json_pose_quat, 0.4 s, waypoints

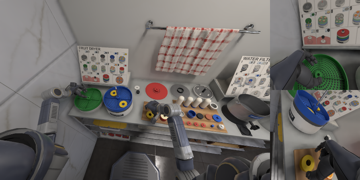R 434 -78 866, 6 -3 -100, 72 70 2, 46, tips 15 5 125, 15 88 125, 6 43 74, -10 40 66, -22 40 59. L 517 437 922, 18 -38 -91, -90 -44 0, 44, tips 15 -17 124, 23 -76 125, 6 -76 125, -10 -40 67, -21 -39 60. Base. Head 5 50. Camera 109 9 1501, 64 6 -77, 9 -100 0
{"right": {"position": [0.434, -0.078, 0.866], "rotation": [0.034, 0.389, 0.920, -0.004], "gripper": 0.046, "thumb": [0.015, 0.005, 0.125], "index": [0.015, 0.088, 0.125], "middle": [0.006, 0.043, 0.074], "ring": [-0.010, 0.040, 0.066], "little": [-0.022, 0.040, 0.059]}, "left": {"position": [0.517, 0.437, 0.922], "rotation": [0.117, 0.829, -0.515, 0.184], "gripper": 0.044, "thumb": [0.015, -0.017, 0.124], "index": [0.023, -0.076, 0.125], "middle": [0.006, -0.076, 0.125], "ring": [-0.010, -0.040, 0.067], "little": [-0.021, -0.039, 0.060]}, "base": [0.000, 0.000, 0.000], "head": [0.088, 0.873]}

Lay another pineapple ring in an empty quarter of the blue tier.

{"right": {"thumb": [0.015, 0.005, 0.124], "little": [-0.021, 0.040, 0.059]}, "left": {"position": [0.518, 0.438, 0.903], "rotation": [0.114, 0.831, -0.513, 0.184], "thumb": [0.015, -0.017, 0.125], "index": [0.023, -0.075, 0.125], "ring": [-0.010, -0.040, 0.066]}, "head": [0.090, 0.870]}
